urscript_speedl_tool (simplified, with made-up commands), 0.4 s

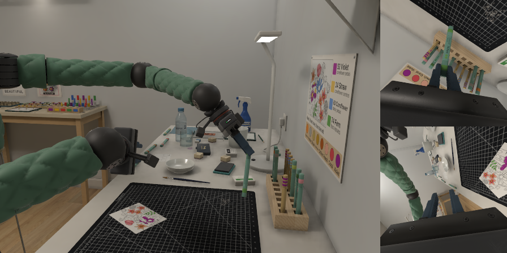R -145 253 779, 15 35 93, -6 94 -34, 28. L 177 269 850, 61 74 -29, 4 34 94, 15. Base. Camera 457, 0 22 97, 100 0 0

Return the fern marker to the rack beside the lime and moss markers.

right: speedl(in_tool([0.000, 0.001, -0.002, 0.00, 0.00, 0.00]), a=5)
right: rq_move(189)
left: speedl(in_tool([-0.119, -0.034, 0.089, -0.36, -0.20, 0.69]), a=5)
left: rq_move(254)
set_base([0.000, 0.000, 0.000])
